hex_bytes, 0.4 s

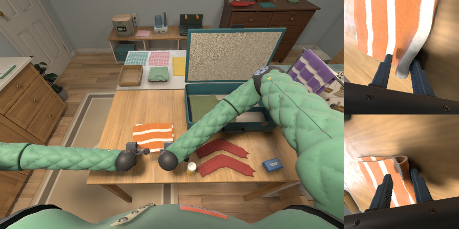R -22 786 369, -1 79 62, 1 62 -79, 32. L -209 785 368, -1 78 62, 0 62 -78, 32. Base. Head 0 52. Camera 1621, -1 79 62, 100 1 0

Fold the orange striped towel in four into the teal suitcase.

7FB7E36216C97F28099467FA7E56206A980C7F894B800800800800800
